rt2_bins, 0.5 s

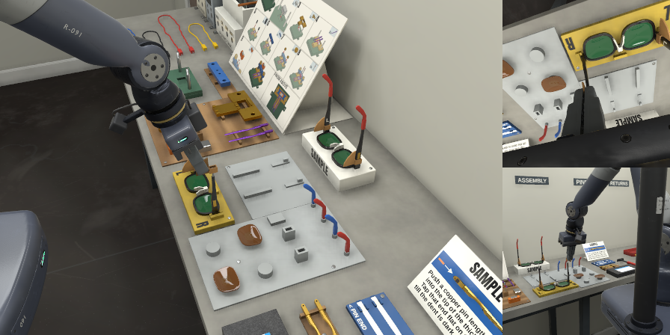R 447 199 137, 30 7 -95, -24 97 0, 1. Base. Camera 482 -470 657, 6 78 -62, 99 -11 -3

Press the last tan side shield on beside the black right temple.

0 128 128 119 128 128 128 255 128 128 128
